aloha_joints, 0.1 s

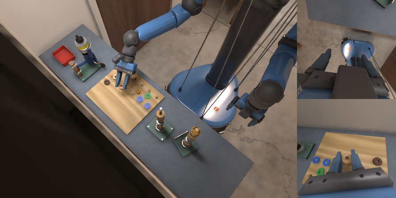R joints 15 0 91 32 -54 134, 578 -250 88, 70 26 -67, 35 -94 0, 29. L joints 5 -14 125 0 -111 -5, 338 240 125, 0 0 -100, 0 -100 0, 94. Torso joints 726. Base. Camera 759 162 892, -25 -30 -92, -70 72 -5
[0.094, -0.241, 2.180, 0.000, -1.939, -0.094, 1.00, 0.263, -0.002, 1.596, 0.564, -0.942, 2.333, 0.31, 0.726, 0.000, 0.000, 0.000]

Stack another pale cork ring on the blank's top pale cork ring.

[0.094, -0.241, 2.180, 0.000, -1.939, -0.094, 1.00, 0.194, -0.002, 1.703, 0.541, -1.039, 2.392, 0.27, 0.726, 0.000, 0.000, 0.000]
